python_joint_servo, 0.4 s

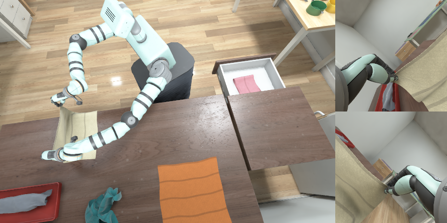R joints 116 24 -85 74 64 -103 129, 711 30 949, 51 -13 -85, 82 -22 53, 0, tips 11 32 106, 14 41 105, 3 41 106. L joints 87 48 -31 38 103 -48 -23, 835 297 949, 48 -22 -85, -77 36 -53, 0, tips 13 -34 105, 14 -42 105, 4 -38 105. Torso joints 122. Base. Camera 360 721 1756, -18 -35 -92, -84 54 -4
right.servo_j([2.018, 0.427, -1.485, 1.292, 1.125, -1.791, 2.245])
right.gripper.move(0.000)
right.move_thumb(0.011, 0.032, 0.106)
right.move_index(0.014, 0.041, 0.105)
right.move_middle(0.003, 0.041, 0.106)
left.servo_j([1.527, 0.832, -0.538, 0.671, 1.804, -0.837, -0.410])
left.gripper.move(0.000)
left.move_thumb(0.013, -0.034, 0.105)
left.move_index(0.014, -0.042, 0.105)
left.move_middle(0.004, -0.038, 0.105)
torso.move(0.122)
base.move(0.000, 0.000, 0.000)

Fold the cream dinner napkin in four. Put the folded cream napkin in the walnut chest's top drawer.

right.servo_j([1.987, 0.411, -1.493, 1.373, 1.147, -1.890, 2.351])
right.move_thumb(0.015, 0.051, 0.098)
right.move_index(0.016, 0.031, 0.101)
right.move_middle(0.004, 0.035, 0.103)
left.servo_j([1.373, 0.931, -0.540, 0.920, 1.756, -0.787, -0.284])
left.move_thumb(0.014, -0.049, 0.099)
left.move_index(0.016, -0.031, 0.101)
left.move_middle(0.004, -0.033, 0.102)
base.move(0.000, 0.000, -0.001)
